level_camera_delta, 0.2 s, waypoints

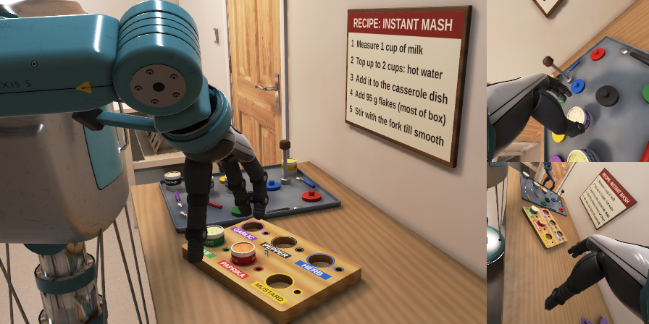R -30 227 472, 0 100 0, 48 0 88, 96, tips 15 -12 123, 21 106 124, 4 106 125. L -46 438 1329, 1 100 0, -90 1 -43, 63, tips 15 -8 124, 24 -86 126, 6 -86 125. Base. Camera 530, -1 31 95, 100 5 0

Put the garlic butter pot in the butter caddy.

R500500500500500500500t500500500i500500500m500500500 L493512516500498500501t500500500i500500500m500500500 B500500500
